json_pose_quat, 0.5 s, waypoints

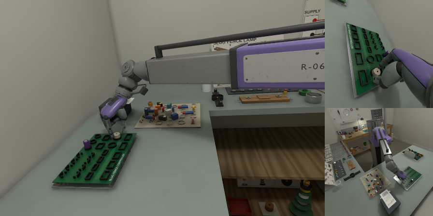R 795 -78 41, 0 1 -100, 52 85 0, 1, tips 15 32 121, 16 66 123, 7 32 71, -8 28 64, -17 31 56. Base. Camera 380 432 376, 37 -85 -38, -93 -36 -10
{"arm": {"position": [0.795, -0.078, 0.041], "rotation": [0.001, -0.272, -0.962, -0.003], "gripper": 0.001, "thumb": [0.015, 0.032, 0.121], "index": [0.016, 0.066, 0.123], "middle": [0.007, 0.032, 0.071], "ring": [-0.008, 0.028, 0.064], "little": [-0.017, 0.031, 0.056]}, "base": [0.000, 0.000, 0.000]}

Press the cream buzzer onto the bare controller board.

{"arm": {"position": [0.795, -0.079, 0.029], "gripper": 0.000, "thumb": [0.019, 0.059, 0.109], "index": [0.020, 0.035, 0.112], "middle": [0.007, 0.033, 0.069], "ring": [-0.008, 0.029, 0.063], "little": [-0.017, 0.031, 0.057]}}
